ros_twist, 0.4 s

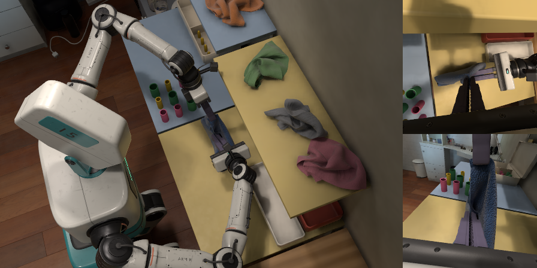R 463 122 77, -7 87 -49, 100 8 0, 4. L 461 142 206, 20 -29 -94, 1 -96 29, 4. Base. Camera 267 -600 1515, 9 46 -88, 93 -35 -9

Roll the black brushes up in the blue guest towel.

right_twist: {linear: {x: 0.005, y: -0.001, z: -0.011}, angular: {x: 0.05, y: 0.01, z: 0.02}}
right_gripper: {position: 0.000}
left_twist: {linear: {x: -0.002, y: 0.001, z: -0.001}, angular: {x: 0.00, y: 0.00, z: 0.00}}
left_gripper: {position: 0.000}
cmd_vel: {linear: {x: 0.000, y: 0.000}, angular: {z: 0.000}}
